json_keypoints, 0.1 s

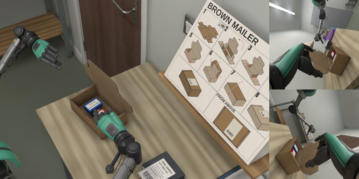R 501 -192 982, 48 65 -59, -34 76 56, 63, tips 15 -6 124, 15 100 126, 6 44 74, -10 40 66, -21 39 60. L 527 165 986, 45 -68 -58, 39 73 -56, 62, tips 15 5 125, 15 -99 125, 6 -44 74, -10 -40 67, -21 -40 60. Base. Camera 33 -893 2083, 44 51 -74, 75 -66 -1
{"right": {"points": [443.3, -270.3, 1053.1, 514.7, -223.8, 959.0, 486.4, -160.9, 1005.1], "thumb": [15.5, -6.3, 124.3], "index": [15.2, 99.5, 125.5], "middle": [6.0, 43.7, 74.4], "ring": [-10.0, 40.1, 65.8], "little": [-21.1, 38.7, 59.7]}, "left": {"points": [472.3, 246.9, 1054.8, 542.7, 195.3, 962.9, 510.6, 135.4, 1008.2], "thumb": [15.3, 5.4, 124.7], "index": [14.8, -98.9, 124.9], "middle": [5.9, -43.8, 74.1], "ring": [-10.1, -40.0, 66.6], "little": [-21.1, -39.5, 59.9]}, "base": [0.0, 0.0, 0.000]}

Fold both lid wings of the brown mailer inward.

{"right": {"points": [478.2, -286.2, 1052.2, 551.9, -230.5, 965.1, 514.2, -172.1, 1009.9], "thumb": [15.5, -6.8, 124.3], "index": [15.3, 99.7, 125.5], "middle": [6.0, 44.0, 74.5], "ring": [-10.1, 40.4, 64.9], "little": [-20.8, 38.7, 59.8]}, "left": {"points": [497.9, 234.8, 1053.0, 570.6, 177.1, 966.6, 532.0, 120.1, 1011.1], "thumb": [15.3, 5.3, 124.7], "middle": [5.9, -43.5, 74.0], "ring": [-10.2, -40.6, 66.0], "little": [-21.2, -39.5, 60.5]}, "base": [0.1, 0.0, 0.000]}
